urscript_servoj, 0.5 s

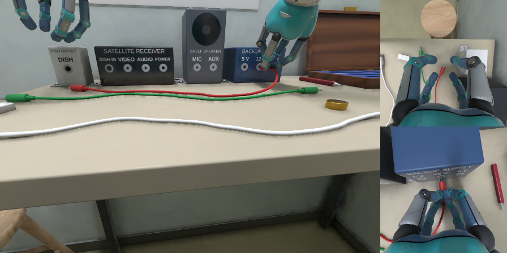R joints 125 62 -111 112 -106 56 39, 581 -207 52, 57 -2 -82, -60 -69 -41, 0, tips 0 -5 120, 5 0 121, 0 8 123, -9 0 123. L joints 139 39 -126 80 -56 89 97, 532 222 110, -4 45 -89, 64 70 32, 38, tips 0 26 123, 26 0 123, 0 -26 123, -26 0 123. Torso joints 211. Base. Head -3 23. Camera 174 -5 71, 92 -5 -39, -5 -100 0
servoj([2.1805, 1.0904, -1.9402, 1.9496, -1.8515, 0.9777, 0.6823]) # right
rq_move(255) # right
set_thumb([0.000, -0.005, 0.120]) # right
set_index([0.005, 0.000, 0.121]) # right
set_middle([0.000, 0.008, 0.123]) # right
set_ring([-0.009, 0.000, 0.123]) # right
servoj([2.4267, 0.6826, -2.2066, 1.4009, -0.9787, 1.5537, 1.6952]) # left
rq_move(178) # left
set_thumb([0.000, 0.026, 0.123]) # left
set_index([0.026, 0.000, 0.123]) # left
set_middle([0.000, -0.026, 0.123]) # left
set_ring([-0.026, 0.000, 0.123]) # left
set_torso([0.211])
set_base([0.000, 0.000, 0.0000])
set_head([-0.0512, 0.3992])

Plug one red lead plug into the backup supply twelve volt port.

servoj([2.1676, 1.0713, -1.9354, 1.9002, -1.8438, 0.9658, 0.6542]) # right
set_thumb([0.000, 0.013, 0.106]) # right
set_index([-0.022, 0.000, 0.096]) # right
set_middle([0.000, -0.024, 0.094]) # right
set_ring([0.023, 0.000, 0.095]) # right
servoj([2.4248, 0.6815, -2.2064, 1.3965, -0.9785, 1.5547, 1.6926]) # left
set_middle([0.000, -0.026, 0.124]) # left
